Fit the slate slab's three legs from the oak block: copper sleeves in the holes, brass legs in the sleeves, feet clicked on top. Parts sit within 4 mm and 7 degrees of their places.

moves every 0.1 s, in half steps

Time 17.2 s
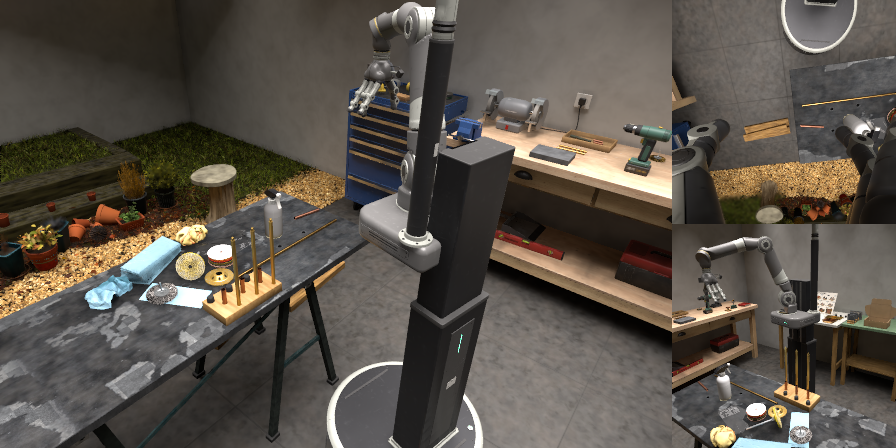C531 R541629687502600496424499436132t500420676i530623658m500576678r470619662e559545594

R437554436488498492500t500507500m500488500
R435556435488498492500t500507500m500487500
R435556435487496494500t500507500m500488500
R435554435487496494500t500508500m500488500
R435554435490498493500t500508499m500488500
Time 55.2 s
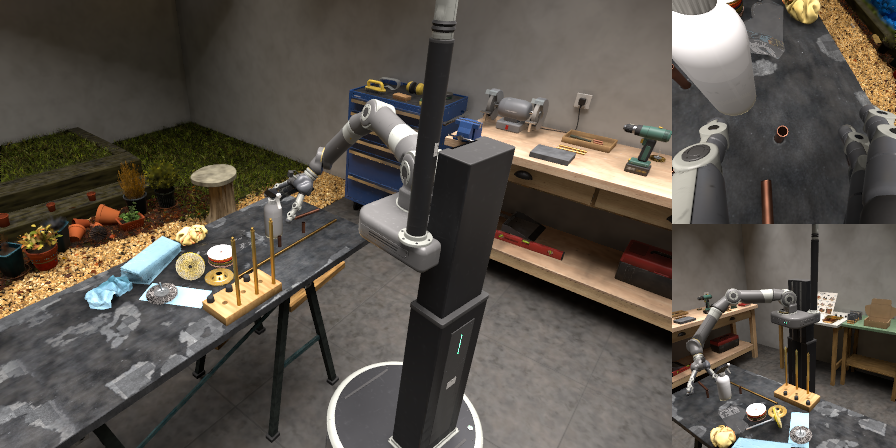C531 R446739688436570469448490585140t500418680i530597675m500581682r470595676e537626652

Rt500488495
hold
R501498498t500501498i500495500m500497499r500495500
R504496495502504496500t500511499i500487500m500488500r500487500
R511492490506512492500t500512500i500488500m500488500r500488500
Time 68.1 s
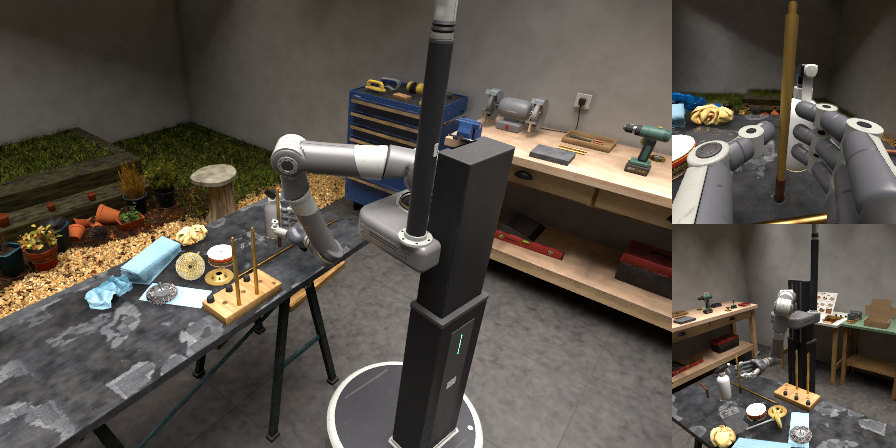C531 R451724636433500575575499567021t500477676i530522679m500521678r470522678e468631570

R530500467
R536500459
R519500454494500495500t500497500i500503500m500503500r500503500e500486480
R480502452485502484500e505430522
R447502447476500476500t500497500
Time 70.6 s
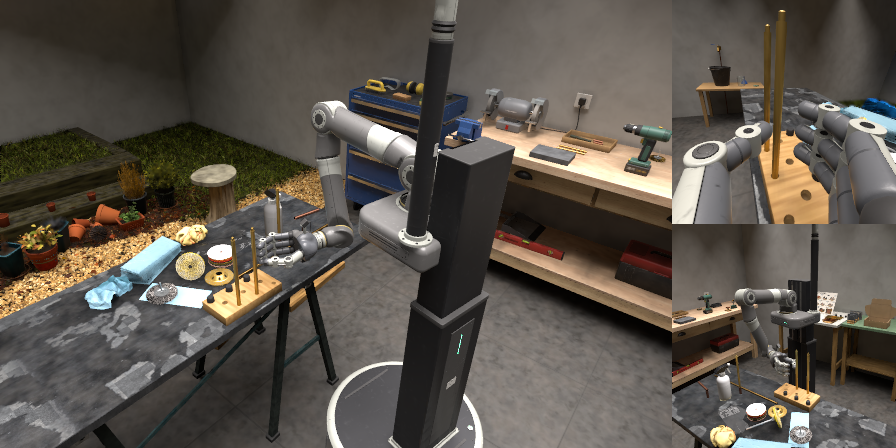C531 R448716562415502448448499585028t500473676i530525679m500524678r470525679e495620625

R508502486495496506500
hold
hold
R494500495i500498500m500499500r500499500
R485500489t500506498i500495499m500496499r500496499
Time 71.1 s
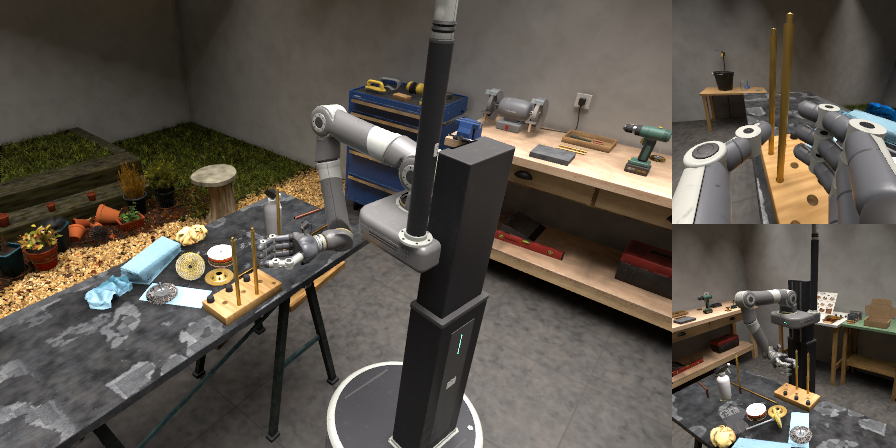C531 R448717561415500447447500585028t500473676i530525679m500524678r470525679e495623626

R482500487t500503500i500496500m500497500
R482500487498500499500t500507498i500496499m500496499r500496499
R481500489t500513496i500493498m500493498r500492498
R483500490t500502500i500498500m500498500r500499500
R487500490t500497502i500502501m500501501r500502501
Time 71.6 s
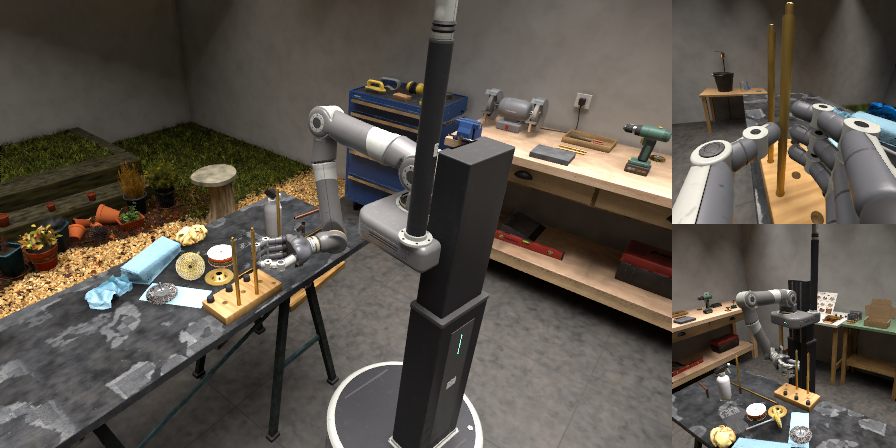C531 R442717557415499447447501585012t500483674i530518677m500518677r470518677e493623624

R489500491i500504501r500504501
hold
R498500499
Rt500504500i500495500m500496500r500496500
Rt500505500m500495500
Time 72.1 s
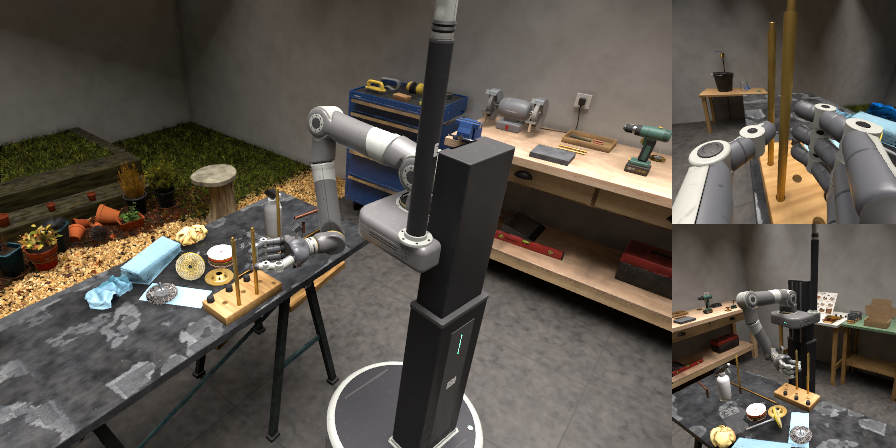C531 R441717556415499447447501585016t500479676i530519678m500519678r470520678e492623623

Rt500505500i500495500m500495500r500495500
Rt500505500i500494500m500495500r500495500
Rt500505500i500495500m500494500r500495500
Rt500500499i500498500m500499500r500495500
Rt500505498i500497499m500497499r500498499
Rt500515493i500493496m500493496r500494497
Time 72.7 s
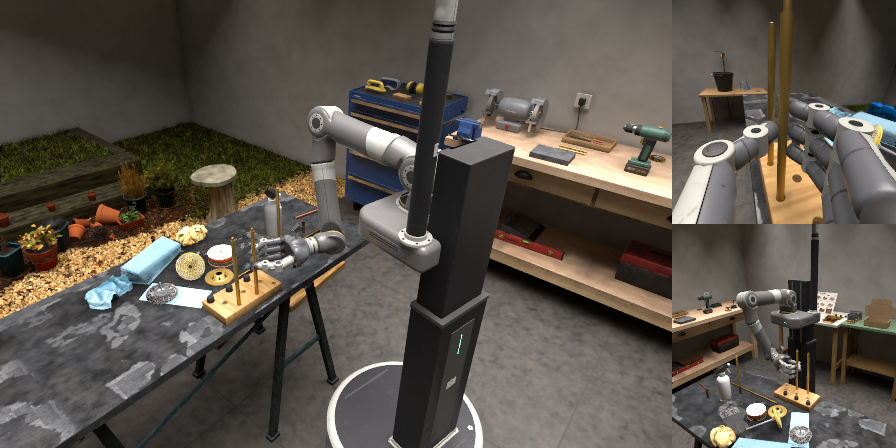C531 R441717556415500447447501585010t500481676i530514679m500514679r470514679e492623623

Rt500523489i500489495m500489495r500491495
Rt500524488i500488495m500488495r500489495
R500496500t500523489
R500484500e497484492
R500468500
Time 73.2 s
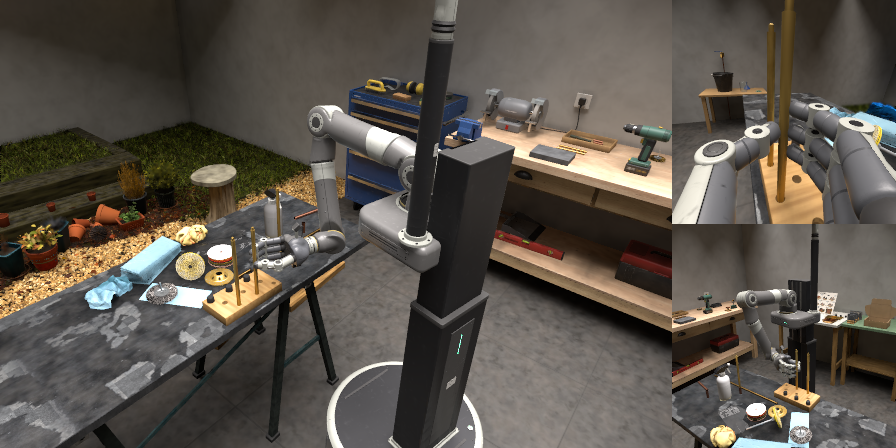C531 R441715556415500447447501585006t500484675i530513678m500514678r470514677e492622622

R500456500
R502452505
R508462526502504501500
R516476551502506501500
R525480575501508503500e537476530
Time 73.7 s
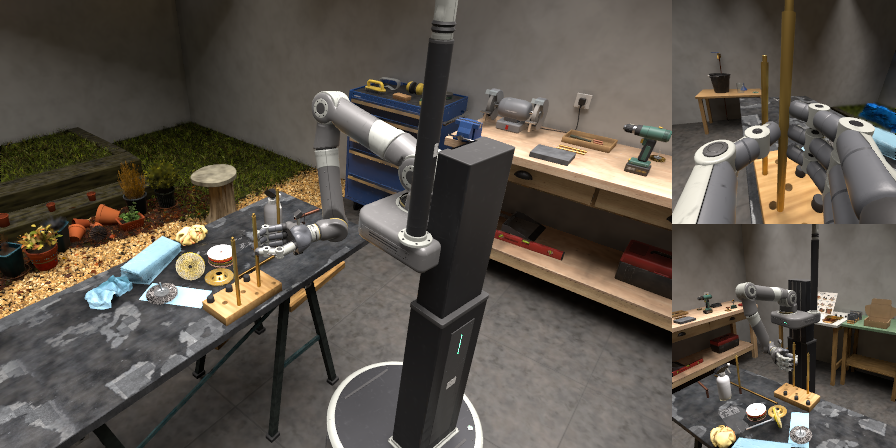C531 R442706560414500449449500586006t500484675i530513678m500514678r470514677e497610624

R530480588501510503500e544474533
R532478594502512501500e551472534
R533480598502512501500e553472533
R533480598501512503500e552476530
R531482597501512503500e551478528
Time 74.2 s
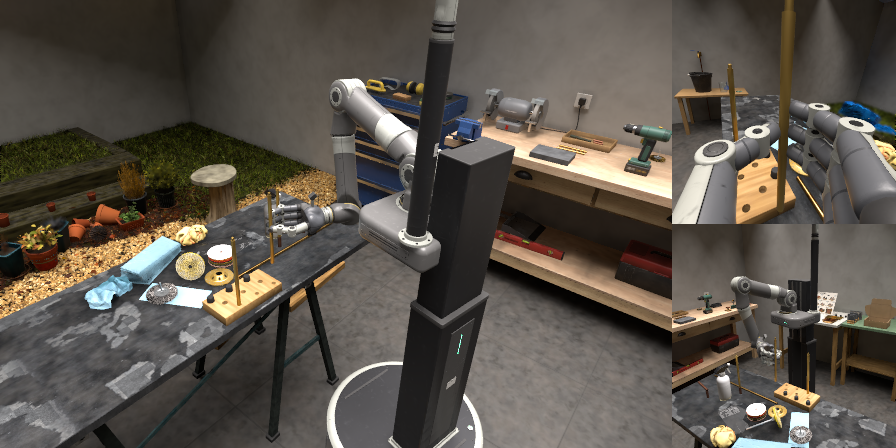C531 R451701585409500458458498591006t500484675i530513678m500514678r470514677e510603633

R528482598502512501500
R528484598502512501500
R525484599504512502500
R525486601504512502500e543486517
R520488601501512503500e539490515
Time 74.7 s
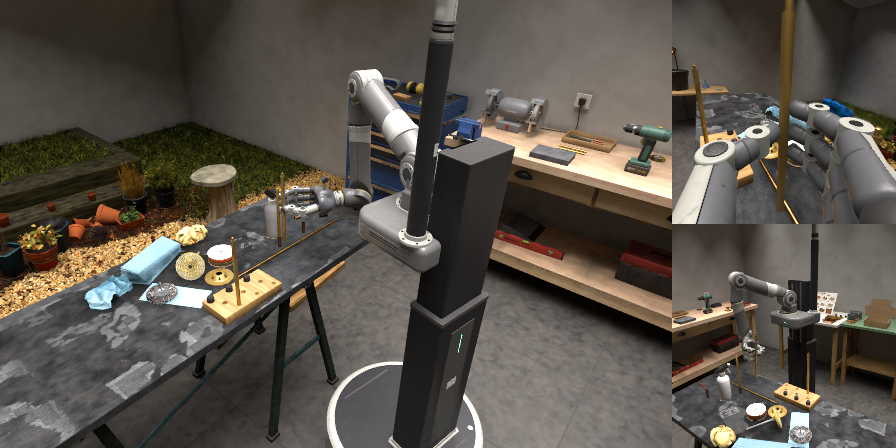C531 R459696613405501468468495595006t500484675i530513678m500514678r470514677e524597638

R516490600501512503500e538498517
R513492602502512501500
R510492603502512501500
R502496602502514501500
R496498601502514501500e517510510
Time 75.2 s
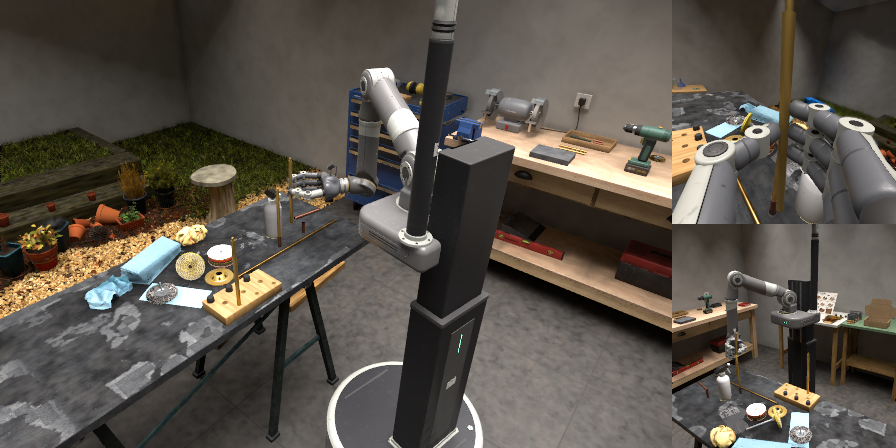C531 R463694645402500480480493598006t500484675i530514678m500514678r470514677e534597643

R487502602504514502500
R477504599504514502500
R465508596502514501500
R457512590503512499500e486530507
R450514576503512499500e476532505
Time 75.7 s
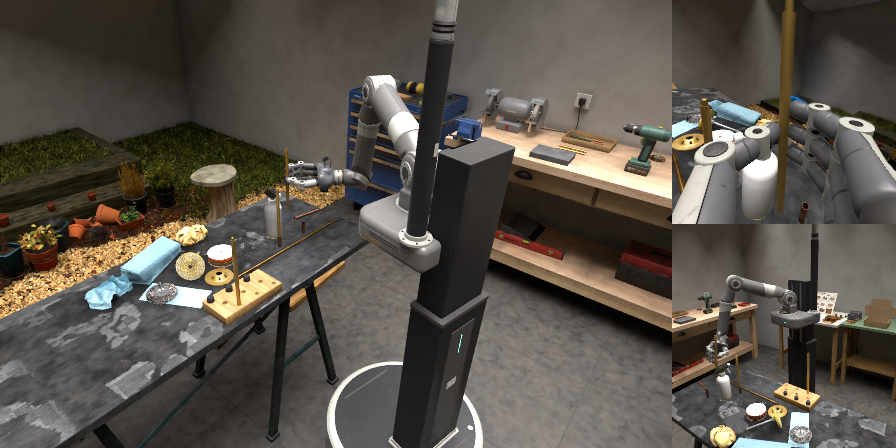C531 R457696670401499490490491599006t500484675i530514678m500514678r470514677e535604646

R449514560502510501500e477532503
R459512543502508501500
R471508526503506499500
R486502511
hold
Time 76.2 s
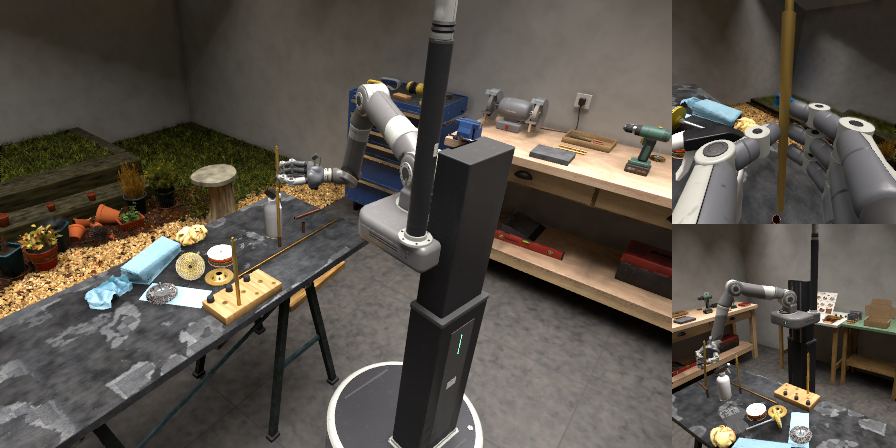C531 R446699683400500496496489599006t500484675i530514678m500514678r470514678e531610646

hold
hold
R497514492504502502500
R498530486508502501500
R499534482511502500500
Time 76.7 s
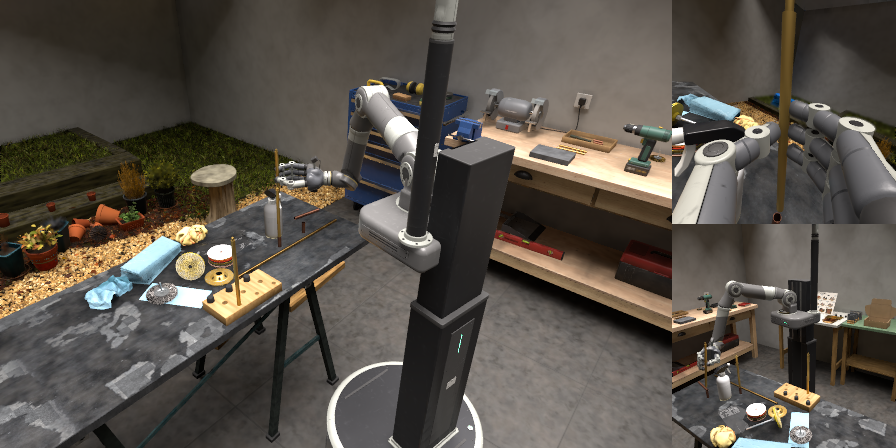C531 R446702682400500497497486599006t500484675i530514678m500514678r470514677e530612647

R500528485513500501500
R500520489508500501500
R502512496
R502504496
R501500494t500521491i500487495m500487495
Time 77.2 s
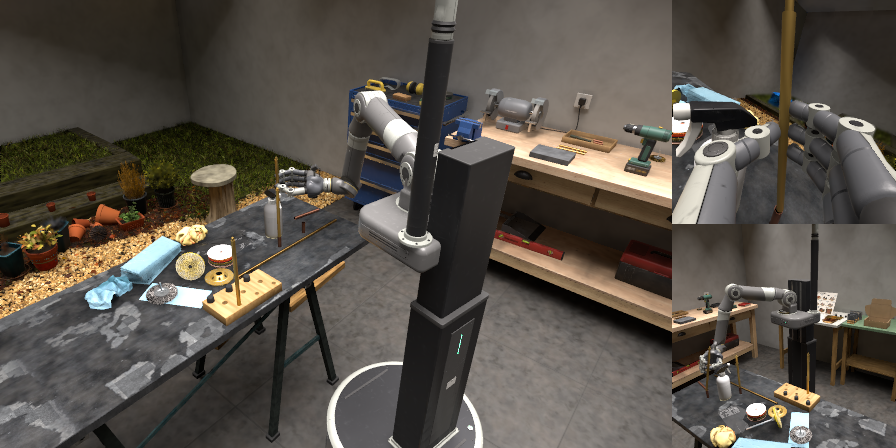C531 R446708680400499498498480598006t500484675i530514678m500514678r470514677e529616647

R499500497498500499500
R498502504496500500500
R500502515489500500500
R500504524483500499500
R500508529478500499500
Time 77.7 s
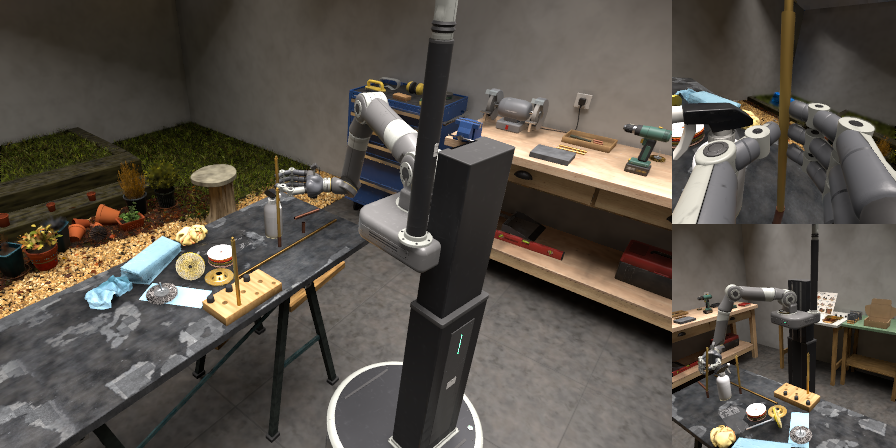C531 R446708682400499497498488599006t500484675i530513678m500514678r470514678e530618648

R500514529478500499500
R501524522485500500500
R501534512491500500500e497534503
R500540504
R500540500
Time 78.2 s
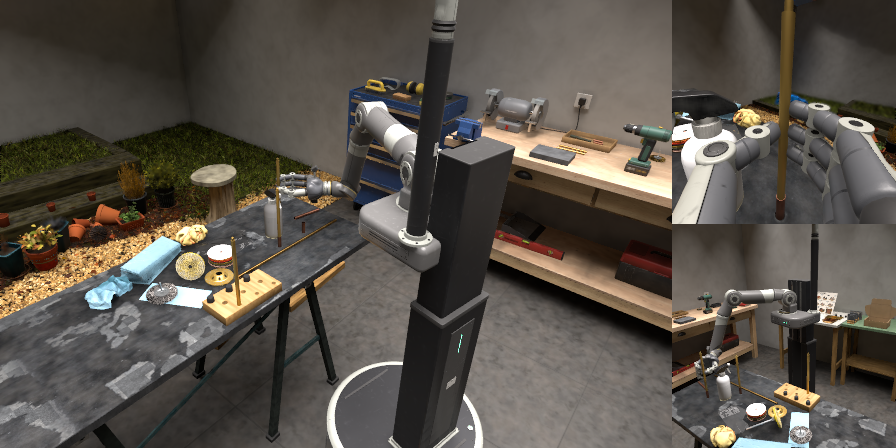C531 R446716687400499497497501600006t500484675i530513678m500514678r470514678e531627650

R500538500
R500532500
R501524498
R501514498
R500506500
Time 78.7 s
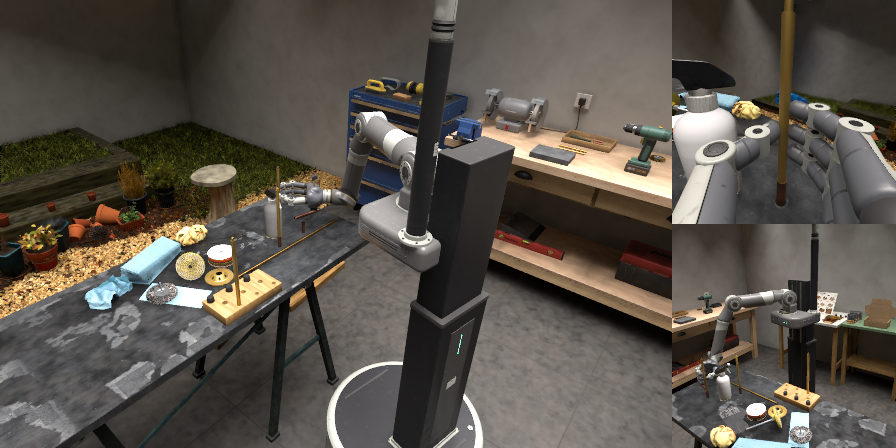C531 R446724687400499497497501600006t500484675i530513678m500514678r470514678e531635650

hold
R500500500
hold
Rt500516493i500490496m500490496r500491497
Rt500506498i500497499m500497499r500497499
Rt500499500i500501500m500501500r500501500
Rt500498500i500502500m500502500r500502500
Rt500497500i500503500m500503500r500503500
Rt500496500i500504500m500504500r500504500
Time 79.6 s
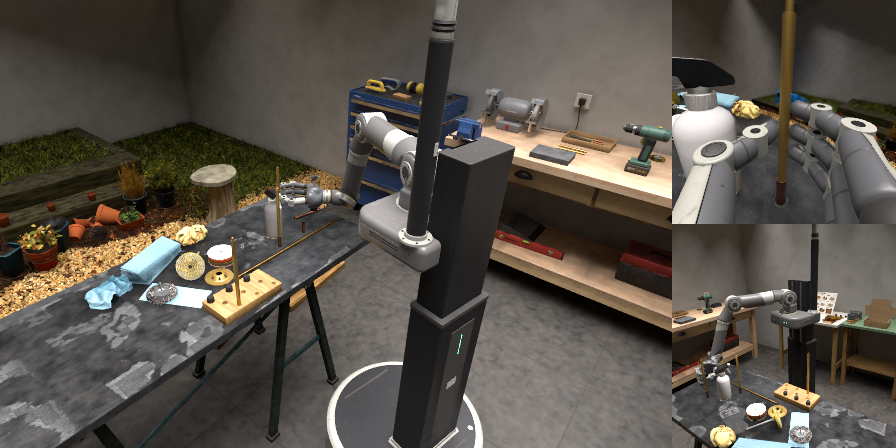C531 R446725687400499497497501600012t500481676i530516678m500517678r470517678e531636650

Rt500494500i500506500m500506500r500505500
Rt500496500m500504500
hold
hold
R503500499
R518500499
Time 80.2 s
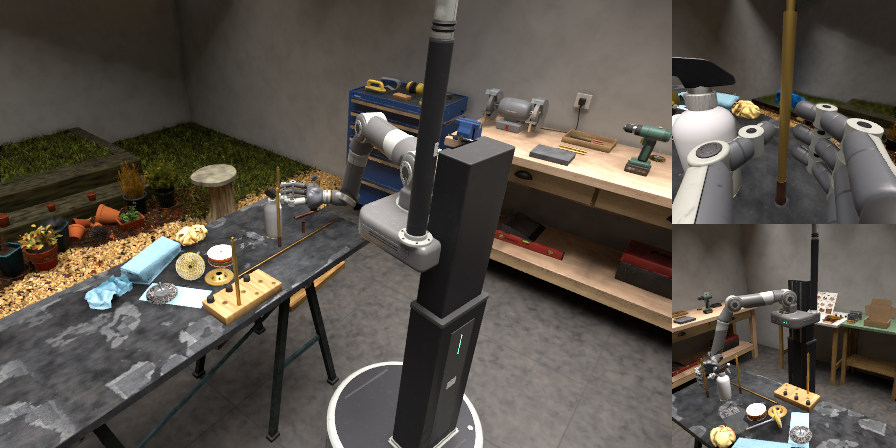C531 R446725687400499497497501600021t500477676i530522679m500521678r470521678e531636650

R537500501
R549500503
R553500500498500499500t500497500i500503500m500503500r500503500
R540498474500498500500
R527498444500494500500t500497500e500482500
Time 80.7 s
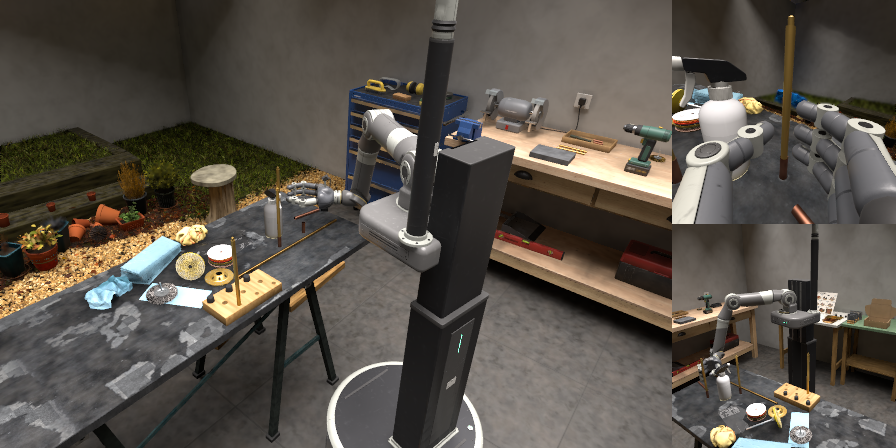C531 R457725686400499498498501600023t500476676i530523679m500522678r470523678e538633652

R521496420500492500500
R520496406500490500500
R517496400499490502500
R510494399499488502500
R504496399500488500500e480482491
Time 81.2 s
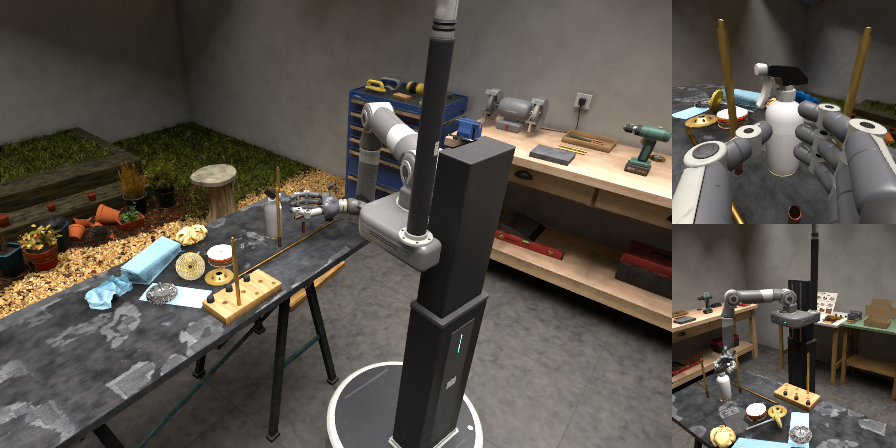C531 R462723659401499489489501599027t500473676i530525679m500524678r470524678e536626651

R501494400502488501500e468488488
R498494398500488500500
R493494398500488500500
R490496397500488500500
R486494399500488500500
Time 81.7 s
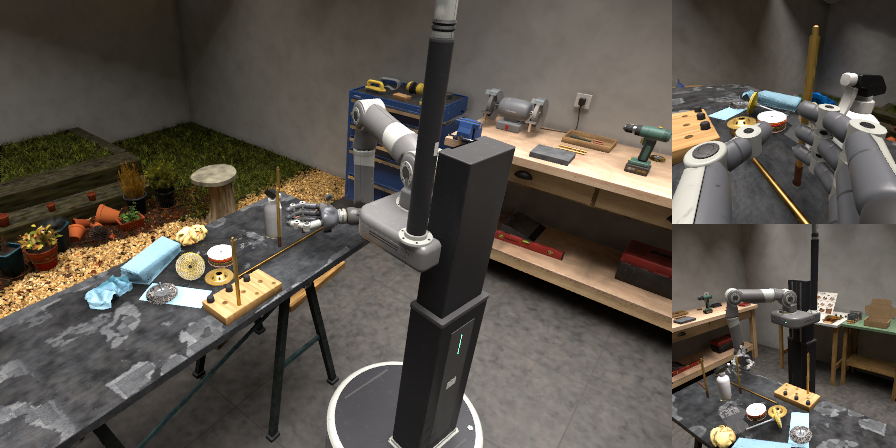C531 R461722631402500480480501598027t500473676i530525679m500524678r470524678e528623648

R484494400500488500500e460496482
R482494400500488500500e453500477
R480494399500488500500e451504473
R478494402500488500500
R476494403500488500500
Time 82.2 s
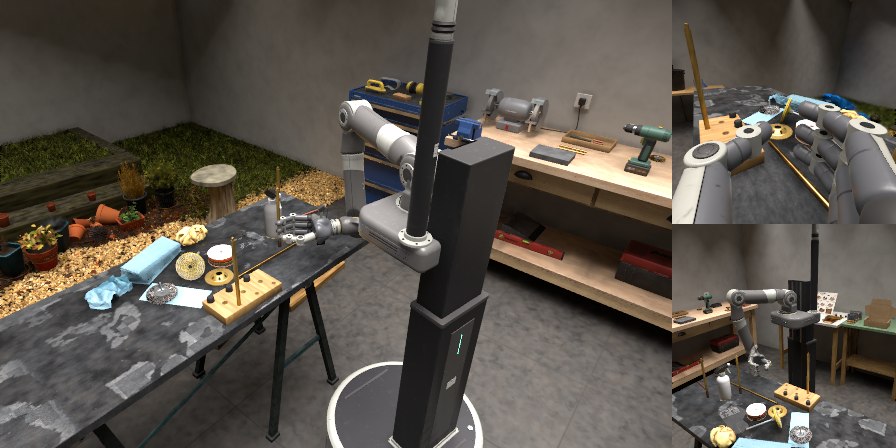C531 R456720606404500471471500596027t500473676i530525679m500524678r470524678e516623642

R475494401500486500500
R472494402500488500500e445504462
R469492403500488500500
R467492402500488500500
R466494406500488500500
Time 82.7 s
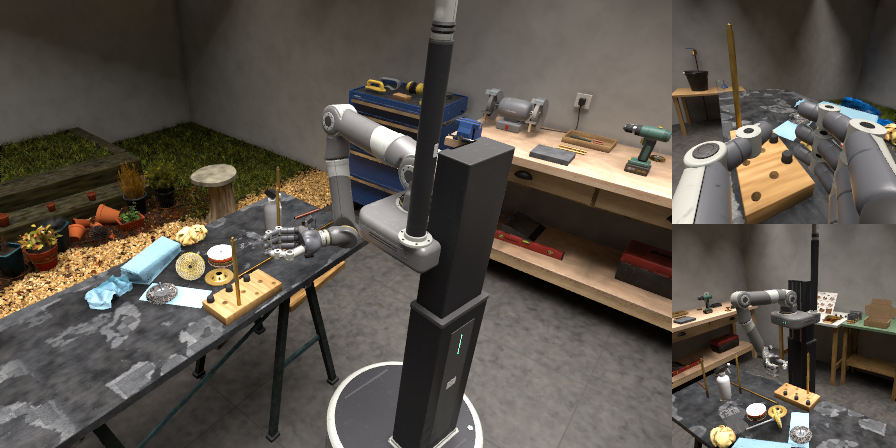C531 R448719578408500460460500592027t500473676i530525679m500524678r470524678e502625633

R466494406501488498500e451498454
R465494407501488498500e449496448
R468494415500488500500e454496451
R471494428500490500500
R478496446500492500500
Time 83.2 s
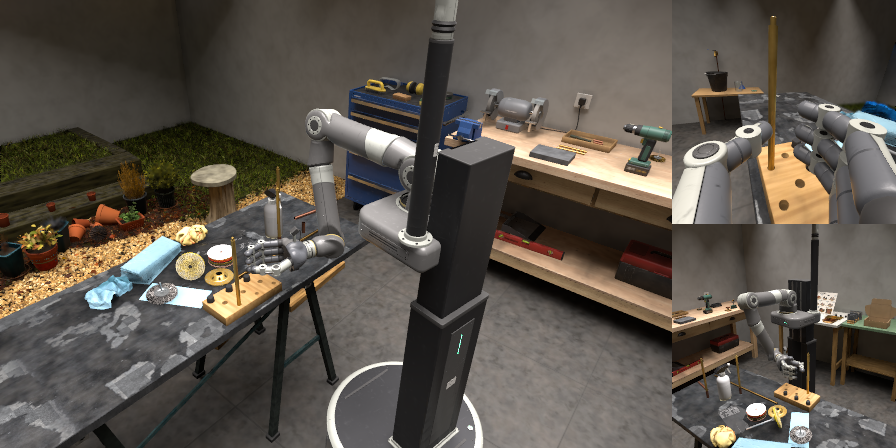C531 R438717552413500450450500587027t500473676i530525679m500524678r470524678e490625620

R485496465
R494498484500498500500
hold
hold
R494500495t500503500i500496500m500497500r500497500
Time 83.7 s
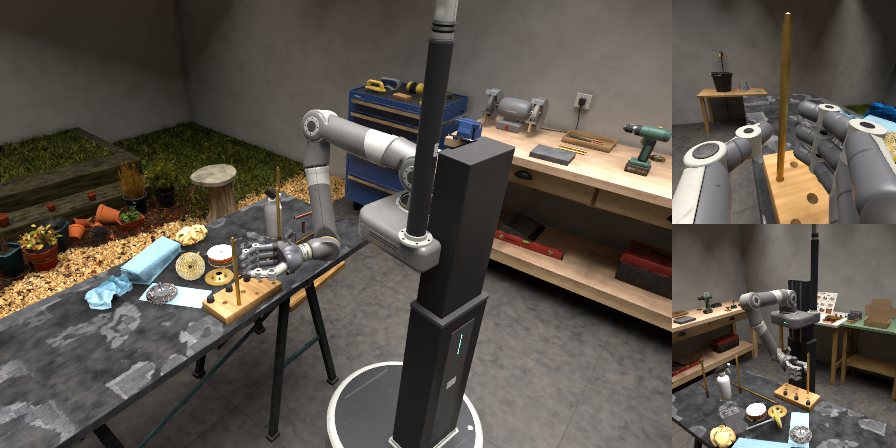C531 R436717547415500448448500585027t500473676i530525679m500524678r470524678e488625618

R487500490500498500500t500506499i500496499m500496499
R482500487t500503500m500497500
R481500489t500507498i500495499m500495499r500496499
R484500491t500500501i500499500m500499500r500499500
R484500491t500499500m500501500
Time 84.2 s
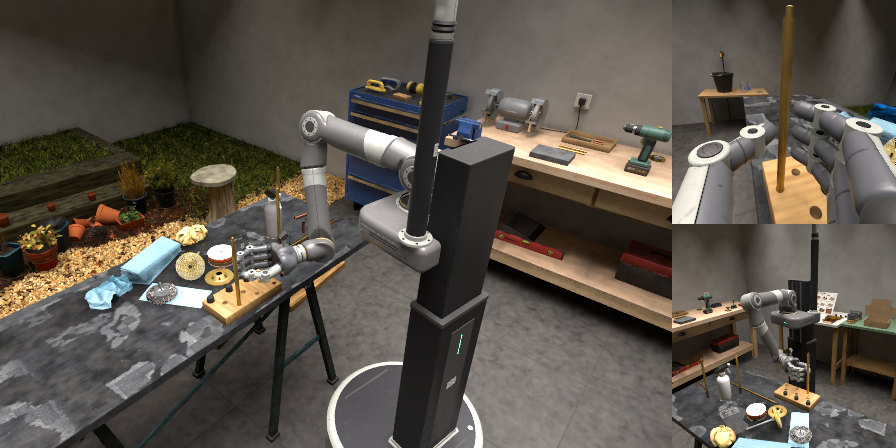C531 R432717544415500447447500585016t500479675i530519678m500519678r470520678e486625616

R484500491m500502500
R486500492i500501500e490496484
R494498495e492494488
Re500496500
hold
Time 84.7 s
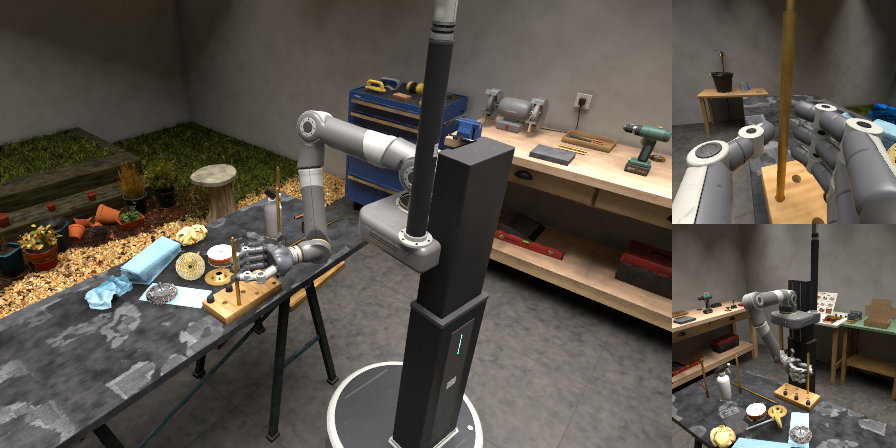C531 R429717542415500447447500585021t500477675i530520678m500521678r470521678e485624614

Rt500503500i500496500m500496500r500496500
Rt500504500m500495500
Ri500496500r500495500
Rt500504500i500496500m500495500r500495500
Rt500504500i500496500m500495500r500495500
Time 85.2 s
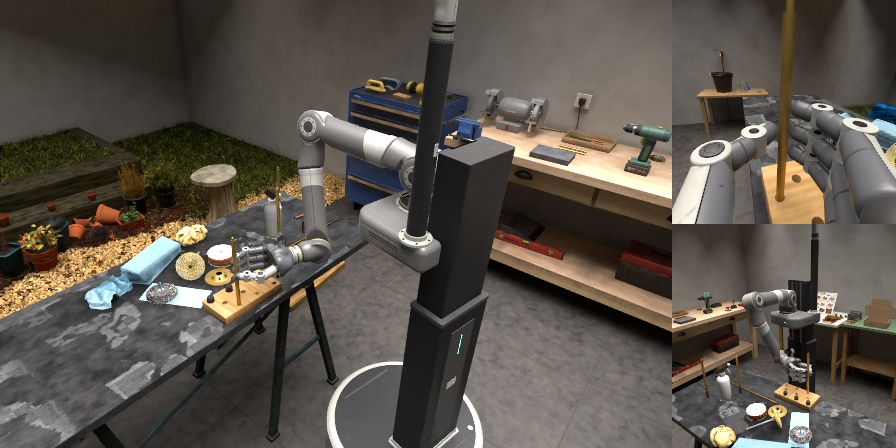C531 R429716542415500447447500585012t500480675i530516678m500516678r470516678e485624614

Rt500504500i500496500m500495500r500495500
Rt500499500i500495500m500499500r500501500
Rt500501500i500499500m500499500r500499500
Rt500509496i500497498m500495498r500495498
Rt500519492i500493496m500490496r500490496
R500498500t500525488i500489495m500487494r500487494
R500486500r500487495
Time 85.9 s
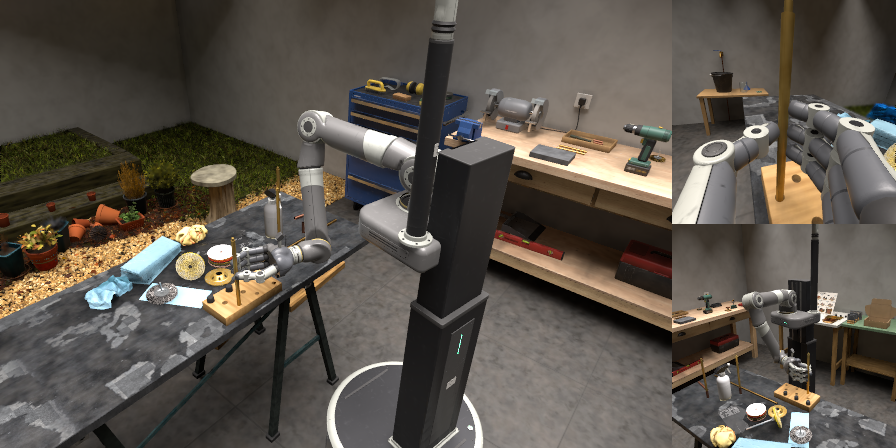C531 R429716542415500447447500585007t500483675i530513677m500513678r470513678e485624614

R500468500t500522490
R500456500
R503452503e507450494
R510464526502504501500e515460507
R520480553502508501500
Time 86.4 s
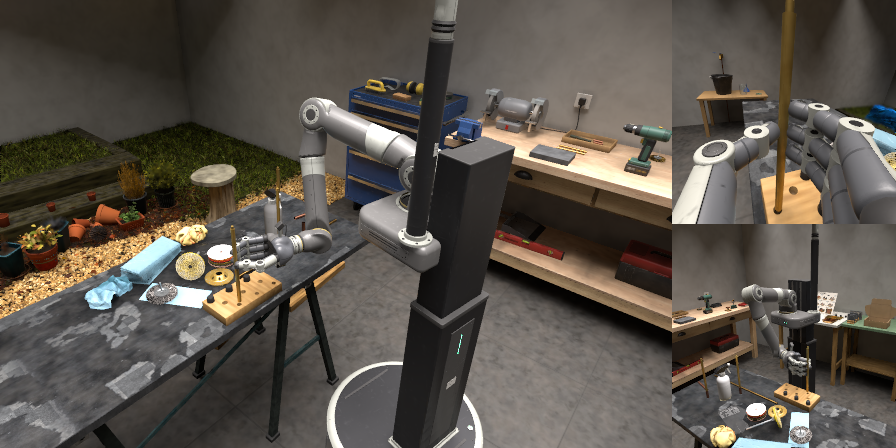C531 R430707544414500448448500586006t500483675i530513677m500513678r470513678e488614614

R530484579501512503500
R534484594501514503500e548486550
R537486598501514503500e547480546
R536486600504514502500e551480543
R536486600504514502500e554480542
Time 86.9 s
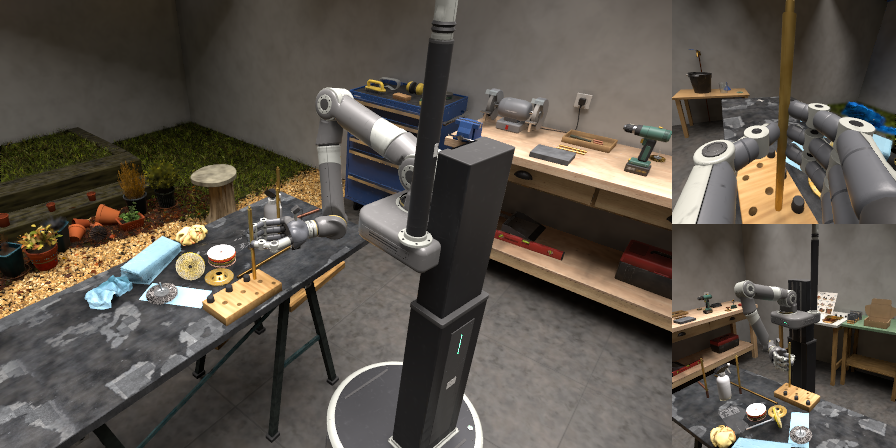C531 R438703567409500458458498591006t500483675i530513677m500513678r470513678e500608627

R535488602501514503500e553484539
R535490602501514503500e552486536
R535490602502514501500e553484533
R536492600502514501500e552486530
R536492600502514501500e553488528
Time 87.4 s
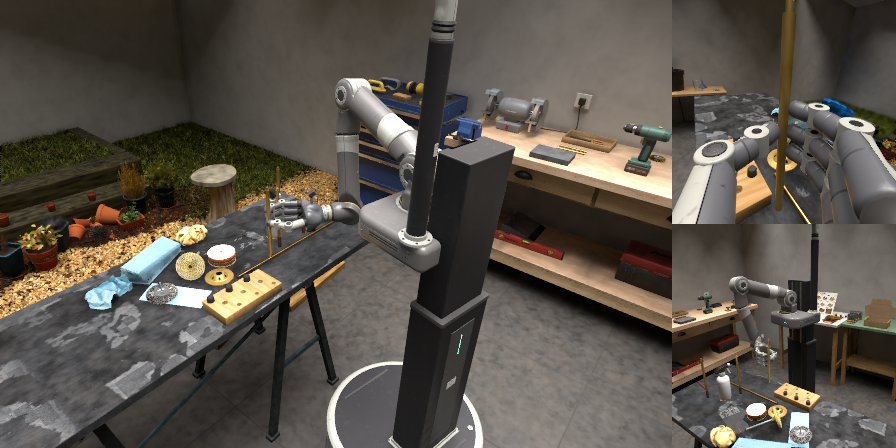C531 R449700598404500472472495596006t500483675i530513677m500513678r470513678e515603636

R534492601502514501500e552488526
R534494599502514501500e549490522
R536496600502514501500e547494521
R536494600504514502500e548494520
R535496602504514502500e546496519
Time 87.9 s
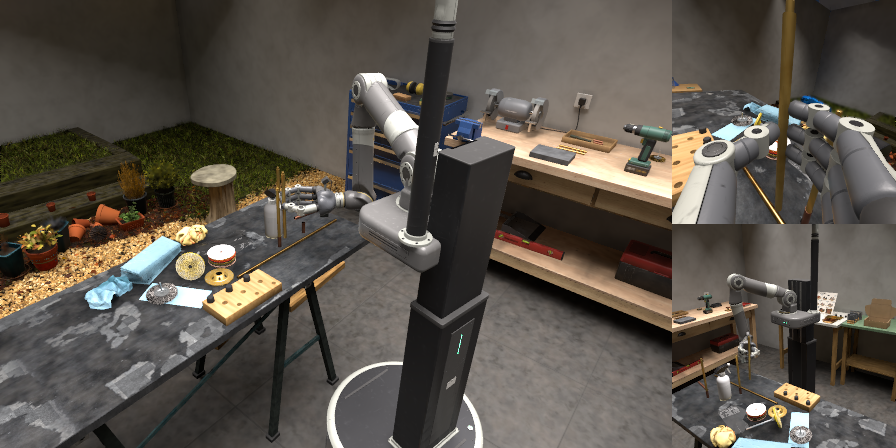C531 R459699626401500485485493599006t500483675i530513677m500513678r470513678e529600642

R535496602502516501500e545498516
R535498602502516501500e544500515
R534500599502516501500e542502514
R531500591502516501500e535504514
R529500581502516501500e530504511
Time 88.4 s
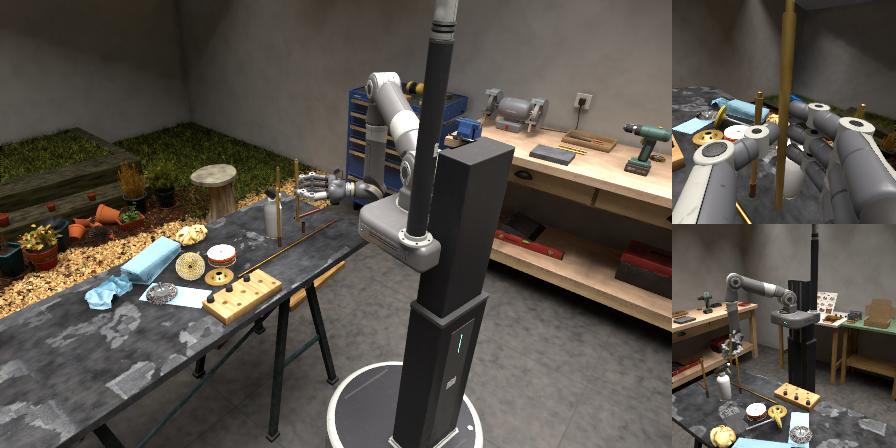C531 R468699651400500497497491600006t500483675i530513677m500513678r470513678e540600646

R521502560503512499500
R513502539503508499500
R505498518
hold
R501498498500502500500
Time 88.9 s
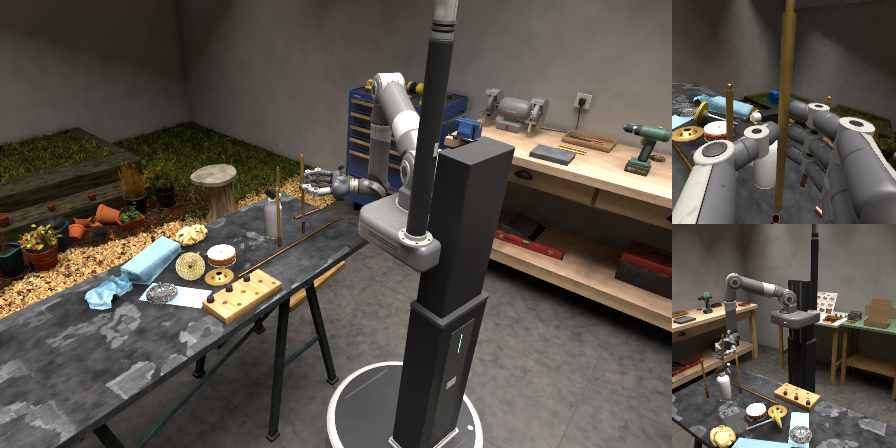C531 R472699663400500505505489599006t500483675i530513677m500513678r470513678e543601647

hold
R501502498
R501514494506500501500
R499528487513502501500
R498532484513502499500
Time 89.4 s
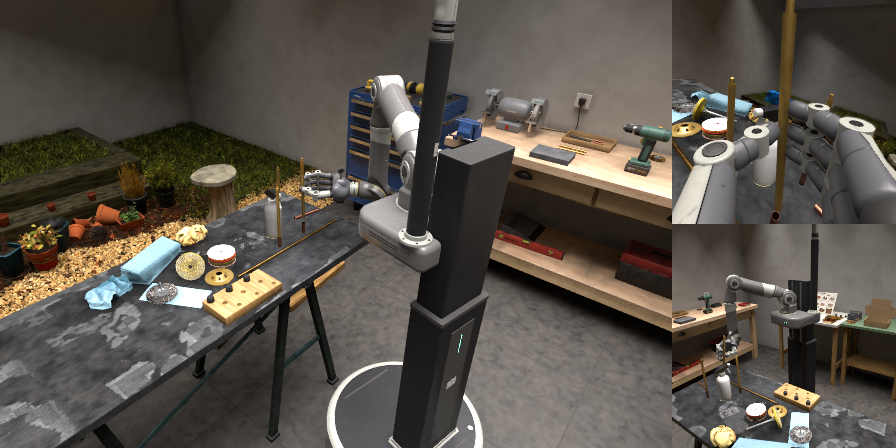C531 R472702662400500506506485599006t500483675i530513677m500513678r470513678e543604648

R499528487513500499500
R500520491
R500510496
R500504496
R499502493
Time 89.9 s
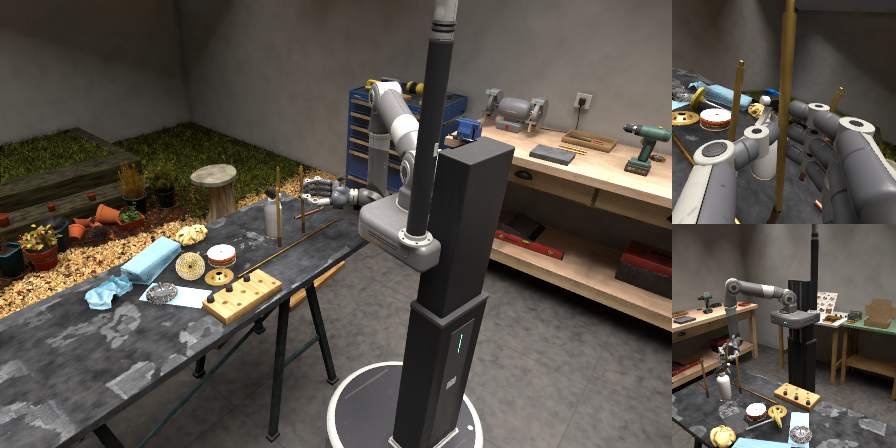C531 R472707659400500506506479598006t500483675i530513677m500513678r470513678e542609650

R499502497498500499500
R500502504496500500500
R502502516488500501500
R503502523482500501500
R503508528480500500500
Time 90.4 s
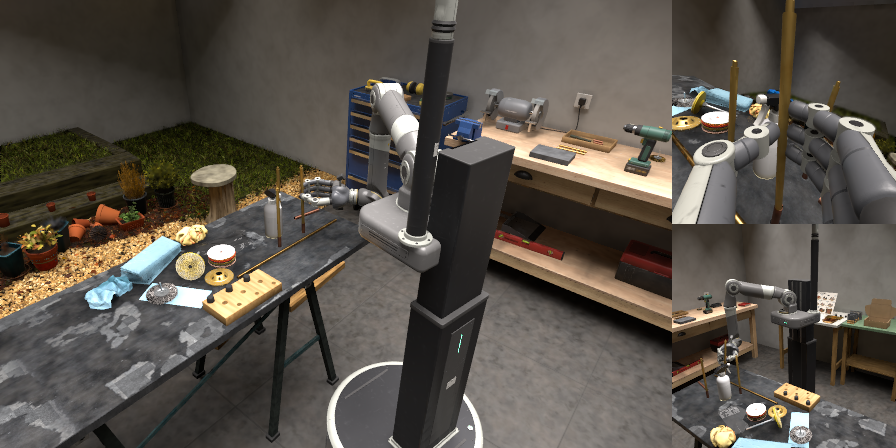C531 R472708662400500506506487599006t500483675i530513677m500513678r470513678e543610650

R502514529479500502500e508516506
R502524521484500502500e501528507
R501534512491500500500
R500540504
R499542502498502499500
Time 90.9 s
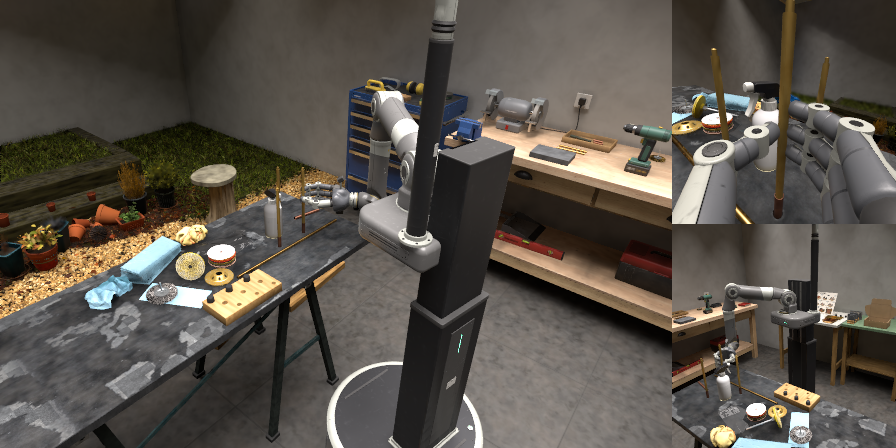C531 R473715667400500505505499600006t500483675i530513677m500513678r470513678e544618652

R500536500
R500530500
R500524500
R501518498
hold
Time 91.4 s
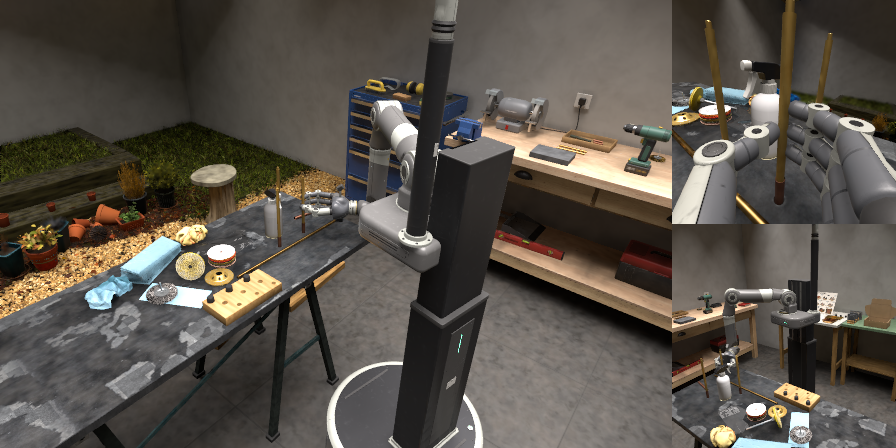C531 R472724667400500506506500600006t500483675i530513677m500513678r470513678e545626653

hold
R500502500500500500500t500516493i500491497m500491497r500490496
Rt500506498i500497499m500497499r500497499
Rt500499500i500501500m500501500r500501500
Rt500498500i500502500m500502500r500502500
Rt500497500i500503500m500503500r500503500
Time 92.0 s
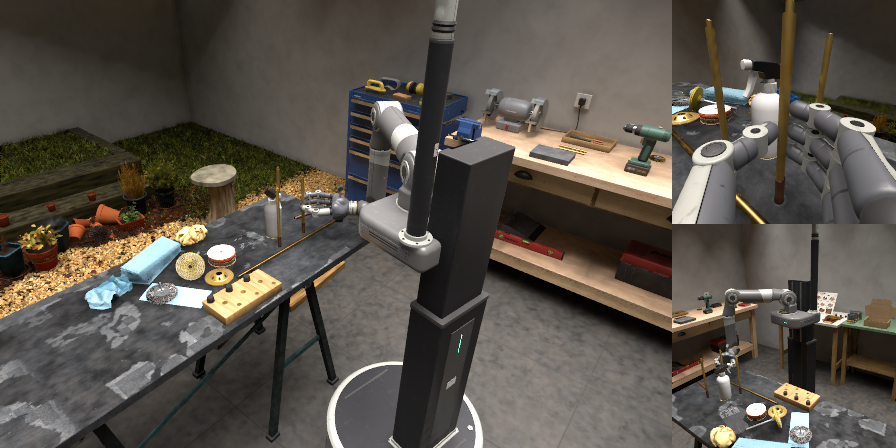C531 R472724667400500506506500600009t500482676i530514678m500514678r470514678e545626654

Rt500496500i500504500m500504500r500504500
Rt500495500i500506500m500506500r500507500
Rt500497500
hold
Rr500501500
